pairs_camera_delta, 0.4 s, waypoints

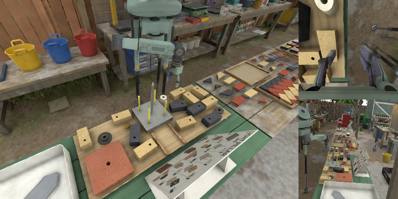R 176 -127 1009, -1 71 70, -53 -60 60, 70. Base. Camera 715, 1 -71 -70

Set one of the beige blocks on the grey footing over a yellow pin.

position x=+25 y=+31 z=-44 rotation rx=+0.0 ry=+0.0 rz=+0.0 | base forward=+0 left=+0 turn_left=+0.0
